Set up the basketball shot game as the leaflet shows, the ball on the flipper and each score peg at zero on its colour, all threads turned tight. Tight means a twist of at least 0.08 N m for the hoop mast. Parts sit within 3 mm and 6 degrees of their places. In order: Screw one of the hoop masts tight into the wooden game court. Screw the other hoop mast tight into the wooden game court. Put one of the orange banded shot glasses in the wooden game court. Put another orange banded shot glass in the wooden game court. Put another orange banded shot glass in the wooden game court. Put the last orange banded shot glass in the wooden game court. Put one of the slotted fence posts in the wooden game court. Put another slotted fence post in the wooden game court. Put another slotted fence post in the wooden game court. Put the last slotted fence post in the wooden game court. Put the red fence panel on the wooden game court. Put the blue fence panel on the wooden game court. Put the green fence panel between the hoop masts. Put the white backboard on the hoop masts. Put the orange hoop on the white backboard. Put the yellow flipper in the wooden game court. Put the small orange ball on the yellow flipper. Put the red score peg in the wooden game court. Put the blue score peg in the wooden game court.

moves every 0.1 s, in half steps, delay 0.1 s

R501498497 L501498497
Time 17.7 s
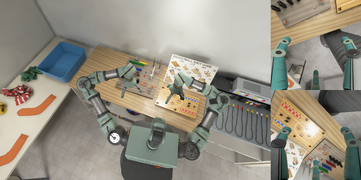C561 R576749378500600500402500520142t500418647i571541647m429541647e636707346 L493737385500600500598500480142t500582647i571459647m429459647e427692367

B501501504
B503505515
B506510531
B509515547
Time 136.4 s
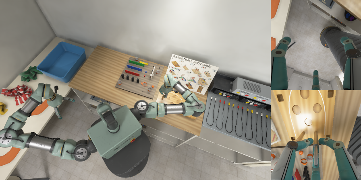C561 R568787400500600500418500443015t500485646i514508647m487508647e605726341 L374737350500600500581500558142t500582647i571459647m429459647e342692289

Rt500505500i496497500m500500499
Rt500501500i499499500m502499499
Rt500512494i485491491m516491490
Rt500520487i475485480m527484480
Rt500521487i474485480m528484479
hold
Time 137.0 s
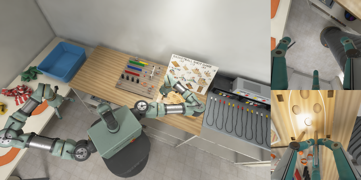C561 R568787400500600500417500444010t500488646i511507646m488507646e605726341 L374737350500600500581500558142t500582647i571459647m429459647e342692289

R499496498502506499500
R499496498502542499500
R499496498500580500500
R499496498501596502500e500532500
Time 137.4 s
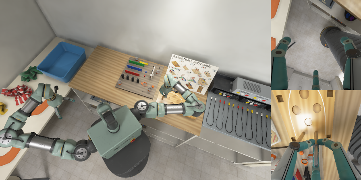C561 R568787400500600500415500448009t500488646i511506646m489507646e605726340 L374737350500600500581500558142t500582647i571459647m429459647e342692289

R501496497500590500500i473489481m525482481
R500496496500570500500t500522486i467489477m525479478
R499494494500554500500t500521486i467491477m522478479e500522500
R499494494500532500500t500522486i465492476m522476478
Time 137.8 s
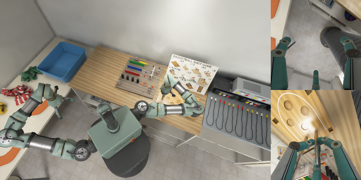C561 R568787400500600500400500501010t500488645i515502646m494510645e605732341 L374737350500600500581500558142t500582647i571459647m429459647e342692289

Rt500524484i462491472m523474475
Rt500526481i459490468m525472471
Ri459491468m525471471
Rt501526482i458492468m525470471
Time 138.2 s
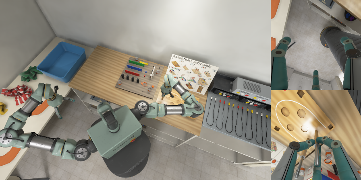C561 R568787400500600500401500511009t500489645i515501646m495511645e605733341 L374737350500600500581500558142t500582647i571459647m429459647e342692289

Rt501520487i465491475m523477477
Rt500507497i488497495m508492495
Rt500499500i501500500m499500500
Rt500498500i501501500m498501500
Rt500497500i502502500m497501500
Rt500497499i503503499m497501499
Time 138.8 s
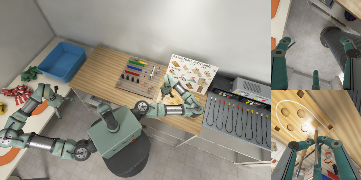C561 R568787400500600500401500512015t500486646i517502646m492513646e605733340 L374737350500600500581500558142t500582647i571459647m429459647e342692289

Rt500486500i509509500m485504500
Rt500482501i512512501m478505501
Rt500485501i510511501m482504501
Ri505507501m490502501
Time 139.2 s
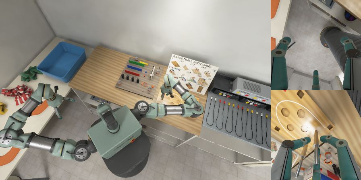C561 R568787400500600500401500511040t500472646i525511646m478516646e605733340 L374737350500600500581500558142t500582647i571459647m429459647e342692289

Ri502504500m497500500
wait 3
R501496497
R501486497
R501470497
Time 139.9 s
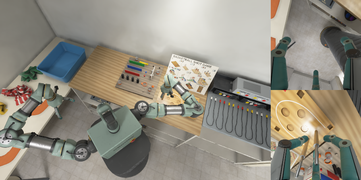C561 R568787400500600500401500511050t500467646i529516647m472517646e605733340 L374737350500600500581500558142t500582647i571459647m429459647e342692289

R499450498
R498432496
R498420496
R498416496e501468511
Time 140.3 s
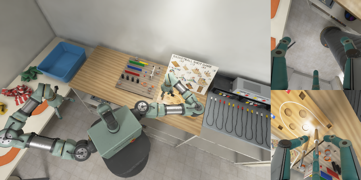C561 R568779400500600500401500511050t500467646i529516647m472517646e605728341 L374737350500600500581500558142t500582647i571459647m429459647e342692289

R499426498
R499440498
R501464497
hold
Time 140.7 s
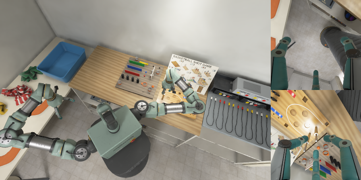C561 R568768400500600500401500511050t500467646i529516647m472517646e605724343 L374737350500600500581500558142t500582647i571459647m429459647e342692289

hold
hold
B501500501
B507503505
B518507514
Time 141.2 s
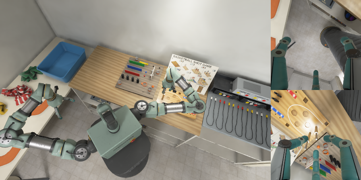C561 R568766400500600500401500511050t500467646i529516647m472517646e605723343 L374737350500600500581500558142t500582647i571459647m429459647e342692289

B531513525
B542518535
B550522541
B555524544
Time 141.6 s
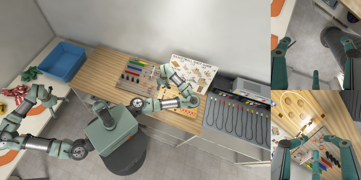C561 R549766413500600500400500504050t500467646i529516647m472517646e586723364 L360737349500600500577500564142t500582647i571459647m429459647e328692285

R496496497 B555524544
B551523542
B543519536
B533514527
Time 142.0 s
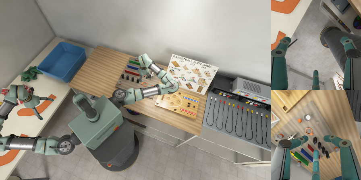C561 R512766433501600500400501492050t500467646i529516647m472517646e559723386 L332738347501600500568500573142t500582647i571459647m429459647e312692279

B520508517
hold
hold
hold
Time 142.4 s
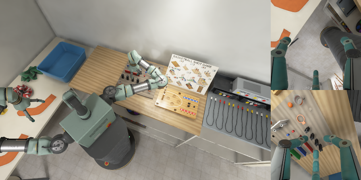C561 R501766438501600500401501488050t500467646i529516647m472517646e552723390 L324737344500600500565500576142t500582647i571459647m429459647e308692277

hold
hold
hold
hold
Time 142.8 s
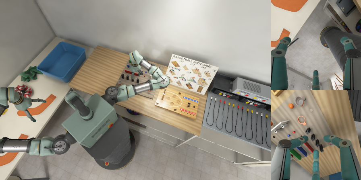C561 R502766438500600500401500488050t500467646i529516647m472517646e552723392 L326737344500600500565500576142t500582647i571459647m429459647e308692278

hold
hold
hold
hold
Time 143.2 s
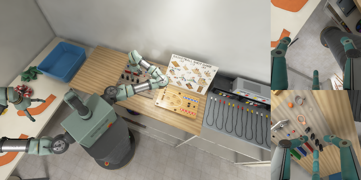C561 R501766438500600500401500488050t500467646i529516647m472517646e551723391 L325737345500600500565500576142t500582647i571459647m429459647e308692278

hold
R500492509500502500500
R501490524500504500500
R506500551500510500500
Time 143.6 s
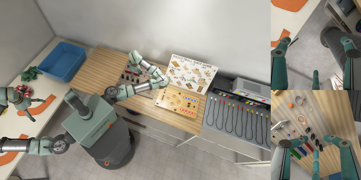C561 R502766439500600500401500488050t500467646i529516647m472517646e551723392 L325737345500600500565500576142t500582647i571459647m429459647e308692278

R507514575500514500500
R511528600500518500500
R511534613502520499500
R512536620502522499500e467512580
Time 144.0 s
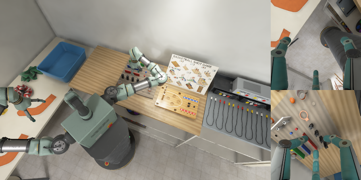C561 R503767450500600499400500495050t500467646i529516647m472517646e549722399 L325737344500600500565500576142t500582647i571459647m429459647e308692278

R511536622502522499500e462516583
R511534622502522499500
R511534622502522499500
R513534621502522499500
